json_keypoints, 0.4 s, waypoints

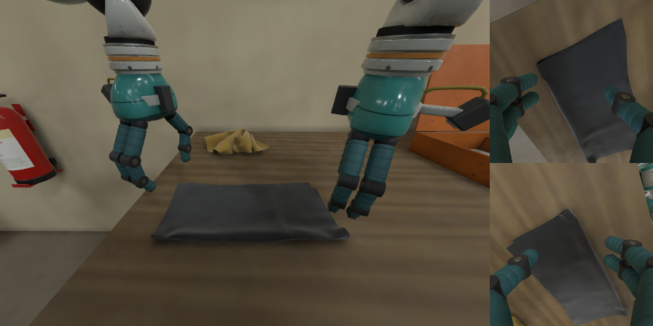R 404 -149 125, 10 0 -100, -89 44 -9, 75, tips 0 -47 145, 12 45 147, -12 45 147. L 457 139 126, 5 0 -100, 91 -41 5, 75, tips 0 47 145, 12 -46 147, -12 -46 146. Base. Head 0 28. Camera 199 0 270, 88 0 -47, 0 -100 0
{"right": {"points": [392.1, -149.2, 244.9, 446.5, -170.2, 129.7, 361.4, -128.1, 121.2], "thumb": [0.0, -46.9, 145.5], "index": [11.5, 45.5, 146.7], "middle": [-11.5, 45.4, 146.6]}, "left": {"points": [450.4, 139.4, 245.9, 499.9, 119.7, 128.3, 413.4, 159.2, 123.8], "thumb": [0.0, 46.7, 145.1], "index": [11.5, -45.6, 146.7], "middle": [-11.5, -45.6, 146.3]}, "base": [0.0, 0.0, 0.000], "head": [0.001, 0.489]}

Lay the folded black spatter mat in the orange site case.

{"right": {"points": [394.8, -118.7, 239.5, 443.1, -152.4, 123.3, 366.9, -85.9, 116.5], "thumb": [0.0, -50.6, 145.5], "index": [11.5, 50.0, 146.7], "middle": [-11.5, 49.4, 146.6]}, "left": {"points": [487.3, 118.5, 240.4, 530.8, 86.0, 121.9, 450.7, 148.9, 119.0], "thumb": [0.0, 50.0, 145.1], "index": [11.5, -48.8, 146.7], "middle": [-11.5, -49.4, 146.3]}, "base": [0.0, -0.2, 0.000]}
